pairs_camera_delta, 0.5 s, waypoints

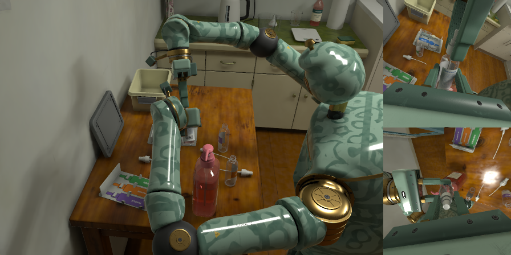R -21 -70 984, 10 99 8, -9 -8 99, 33. L -15 -14 986, 19 7 98, 98 -10 -18, 37. Base. Camera 1618, 1 -80 -60

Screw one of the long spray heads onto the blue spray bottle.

R: position x=+0 y=+1 z=+0 rotation rx=-7.3 ry=-66.9 rz=-5.7 | L: position x=+0 y=+0 z=+0 grip=-5 | base forward=+0 left=+0 turn_left=+0.0
